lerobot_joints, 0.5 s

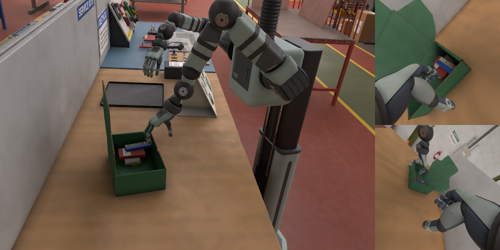R joints 133 93 63 128 54 -17 -95, 402 -271 224, 14 17 -98, 62 75 22, 48, tips 13 9 105, 18 70 106, 3 70 105, -10 70 102. L joints 137 -12 30 120 26 12 26, 446 43 106, -11 0 -99, -99 0 11, 68, tips 12 1 105, 18 -80 105, 3 -80 105, -10 -80 102. Torso joints 786. Base. Camera 697 1050 747, -29 -82 -49, -95 30 7
{"right_j1.pos": 133.0, "right_j2.pos": 93.2, "right_j3.pos": 63.1, "right_j4.pos": 128.0, "right_j5.pos": 54.0, "right_j6.pos": -17.3, "right_j7.pos": -94.6, "right_grip.pos": 60, "right_thumb_x.pos": 13.0, "right_thumb_y.pos": 9.0, "right_thumb_z.pos": 104.8, "right_index_x.pos": 18.0, "right_index_y.pos": 70.0, "right_index_z.pos": 105.6, "right_middle_x.pos": 3.0, "right_middle_y.pos": 69.9, "right_middle_z.pos": 105.3, "right_ring_x.pos": -10.5, "right_ring_y.pos": 70.4, "right_ring_z.pos": 102.1, "left_j1.pos": 136.7, "left_j2.pos": -12.1, "left_j3.pos": 30.2, "left_j4.pos": 120.0, "left_j5.pos": 26.0, "left_j6.pos": 11.7, "left_j7.pos": 25.9, "left_grip.pos": 85, "left_thumb_x.pos": 12.1, "left_thumb_y.pos": 0.9, "left_thumb_z.pos": 104.6, "left_index_x.pos": 17.5, "left_index_y.pos": -80.1, "left_index_z.pos": 105.5, "left_middle_x.pos": 3.4, "left_middle_y.pos": -80.2, "left_middle_z.pos": 104.9, "left_ring_x.pos": -10.5, "left_ring_y.pos": -79.9, "left_ring_z.pos": 102.3, "t1.pos": 785.6, "forward.pos": 0.0, "left.pos": 0.0, "turn_left.pos": 0.0}

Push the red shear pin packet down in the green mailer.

{"right_j1.pos": 133.1, "right_j2.pos": 93.4, "right_j3.pos": 63.1, "right_j4.pos": 128.1, "right_j5.pos": 54.1, "right_j6.pos": -17.4, "right_j7.pos": -94.7, "right_grip.pos": 60, "right_thumb_x.pos": 13.0, "right_thumb_y.pos": 8.6, "right_thumb_z.pos": 104.8, "right_index_x.pos": 17.9, "right_index_y.pos": 69.6, "right_index_z.pos": 105.6, "right_middle_x.pos": 2.9, "right_middle_y.pos": 69.9, "right_middle_z.pos": 105.3, "right_ring_x.pos": -10.4, "right_ring_y.pos": 69.7, "right_ring_z.pos": 101.8, "left_j1.pos": 122.9, "left_j2.pos": -9.9, "left_j3.pos": 32.5, "left_j4.pos": 114.5, "left_j5.pos": 34.2, "left_j6.pos": 18.5, "left_j7.pos": 23.6, "left_grip.pos": 85, "left_thumb_x.pos": 12.1, "left_thumb_y.pos": 0.2, "left_thumb_z.pos": 104.6, "left_index_x.pos": 17.5, "left_index_y.pos": -80.3, "left_index_z.pos": 105.5, "left_middle_x.pos": 3.5, "left_middle_y.pos": -80.4, "left_middle_z.pos": 104.9, "left_ring_x.pos": -10.4, "left_ring_y.pos": -80.1, "left_ring_z.pos": 102.2, "t1.pos": 785.5, "forward.pos": 0.0, "left.pos": 0.0, "turn_left.pos": 0.0}
